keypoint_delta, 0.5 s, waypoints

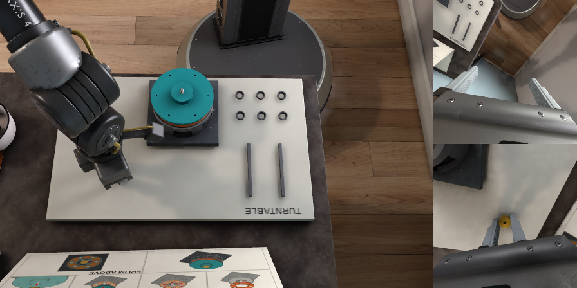R -156 780 256, 0 100 0, 43 0 -90, 24. L 381 461 305, 0 100 0, 92 0 38, 110. Camera 1564, 3 93 37, 100 -3 0

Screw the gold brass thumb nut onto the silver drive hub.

R506460506511501478491501522 L500500500
